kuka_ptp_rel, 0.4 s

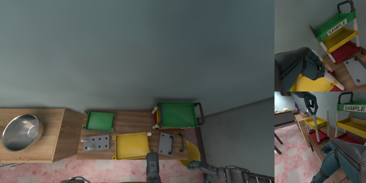R joints 0 79 -94 88 7 37 51, -21 -381 214, -50 36 -78, 69 71 -11, 96, tips 15 -12 123, 21 106 124, 4 106 125, -13 107 122. L joints -9 11 -91 107 -49 -93 87, 93 -94 308, 4 -3 -100, -100 0 -4, 1, tips 14 -39 125, 24 -55 126, 6 -55 124, -10 -43 56. Torso joints 659. Base. Head 0 69. Camera 216 0 1078, 36 0 -93, 0 -100 0

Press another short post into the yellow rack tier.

R: PTP_REL {A1 0.04, A2 -0.12, A3 0.01, A4 -0.23, A5 -0.04, A6 0.08, A7 0.06}
L: PTP_REL {A1 -0.19, A2 -0.36, A3 0.06, A4 1.22, A5 -0.26, A6 -0.97, A7 -1.22}
L: GRIP(0.0)
SET_torso({t1 1.0})
